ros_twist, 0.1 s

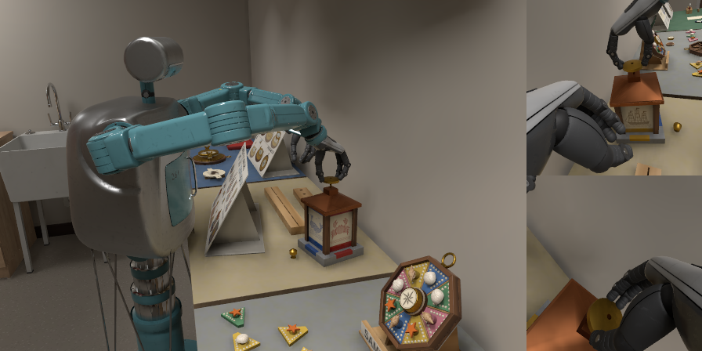R 592 40 249, 0 0 -100, 84 54 0, 43, tips 16 18 124, 21 77 126, 4 75 125. L 486 223 252, -25 -43 -87, -87 50 0, 15, tips 15 -32 124, 21 -62 125, 4 -62 125. Base. Camera 566 -1136 648, -14 94 -32, 99 14 -4

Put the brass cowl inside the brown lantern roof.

right_twist: {linear: {x: 0.001, y: -0.004, z: -0.022}, angular: {x: 0.00, y: 0.00, z: 0.00}}
right_gripper: {position: 0.028}
right_thumb: {thumb_x: 0.000, thumb_y: 0.000, thumb_z: 0.000}
right_index: {index_x: 0.000, index_y: 0.000, index_z: 0.000}
right_middle: {middle_x: 0.000, middle_y: 0.000, middle_z: 0.000}
left_twist: {linear: {x: 0.000, y: 0.000, z: 0.000}, angular: {x: 0.00, y: 0.00, z: 0.00}}
left_gripper: {position: 0.015}
left_thumb: {thumb_x: 0.000, thumb_y: 0.000, thumb_z: 0.000}
left_index: {index_x: 0.000, index_y: 0.000, index_z: 0.000}
left_middle: {middle_x: 0.000, middle_y: 0.000, middle_z: 0.000}
cmd_vel: {linear: {x: 0.000, y: 0.000}, angular: {z: 0.00}}
